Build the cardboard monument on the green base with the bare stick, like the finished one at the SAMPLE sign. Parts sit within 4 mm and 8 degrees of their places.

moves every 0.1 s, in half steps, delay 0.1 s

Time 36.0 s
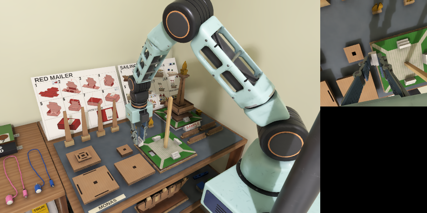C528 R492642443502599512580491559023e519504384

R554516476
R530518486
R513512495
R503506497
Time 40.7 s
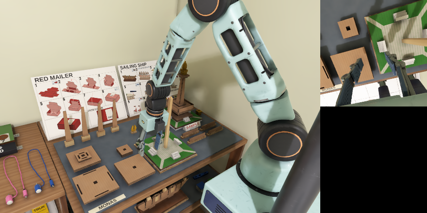C528 R499640428495599509580499559066e529495383

R491490473505500505540
R482500445513500509540
R474516422518500512540
R472524414518500512540
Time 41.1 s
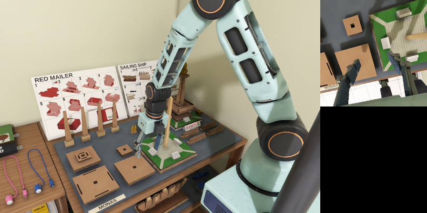C528 R496640420490598515581499559094e529493375

R474524422516500513535
R483524449511500510500
R492526469505500505500
R497516486502500501500
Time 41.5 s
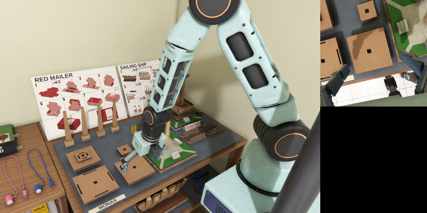C528 R491645406482595525581499559136e524496366

hold
R500500500
hold
hold
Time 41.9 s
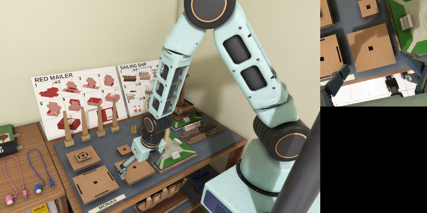C528 R491647405482595526581499559136e524496366

hold
R500508500
R500518500
R500522500
